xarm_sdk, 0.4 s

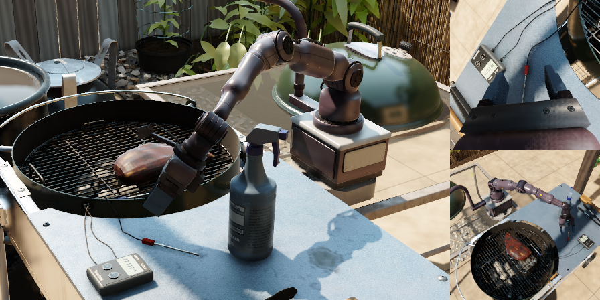R 614 189 919, 55 -19 -81, -56 -80 -20, 67. Camera 1157 1297 1641, -48 -76 -44, -85 52 2
arm.set_servo_cartesian([613.6, 188.9, 919.0, -166.3, -33.4, -42.5])
arm.set_gripper_position(606)

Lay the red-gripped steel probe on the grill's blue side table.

arm.set_servo_cartesian([594.8, 176.8, 958.7, -166.3, -33.2, -42.6])
arm.set_gripper_position(632)
